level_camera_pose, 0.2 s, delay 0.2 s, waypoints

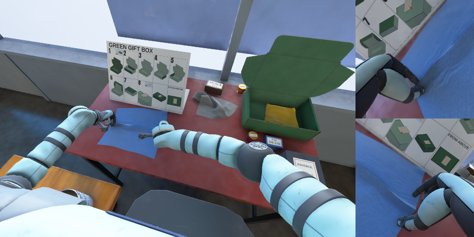R -88 638 374, -27 96 6, 21 -1 98, 30, tips 13 10 104, 13 68 106, 5 36 62. L -328 654 439, 1 100 -1, -25 -1 -97, 0, tips 13 -33 103, 14 -47 104, 6 -38 53. Base. Head 15 52. Camera 1465, -1 81 58, 100 1 0
R478659344473596506521499598030t500500500i500500500m500500500 L418663360501600499475499403000t500500500i500500500m500500500 B500500500 E500500

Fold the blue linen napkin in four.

R478659347473596506522500597030 L418664360501600499475500403000t500498499i500502499m500501501 E499495
